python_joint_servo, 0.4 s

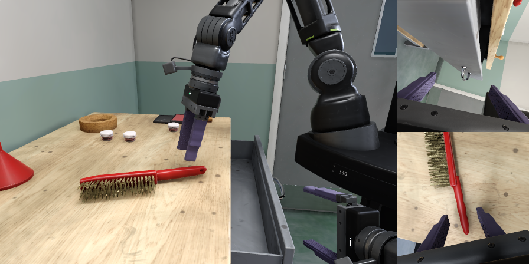R joints 60 3 49 128 -40 38 37, 441 -321 973, 23 -9 -97, -35 -94 0, 58. L joints -12 63 -13 123 74 63 -96, 263 -93 842, -36 -88 -30, -19 -25 95, 110. Torso joints 590. Camera 765 131 1202, -59 -74 -32, -79 62 1
right.servo_j([1.040, 0.045, 0.863, 2.242, -0.703, 0.660, 0.647])
right.gripper.move(0.058)
left.servo_j([-0.207, 1.104, -0.231, 2.148, 1.295, 1.108, -1.674])
left.gripper.move(0.110)
torso.move(0.590)

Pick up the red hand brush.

right.servo_j([1.012, 0.133, 0.829, 2.260, -0.879, 0.621, 0.794])
left.servo_j([-0.293, 0.786, -0.391, 2.211, 1.146, 1.118, -1.290])
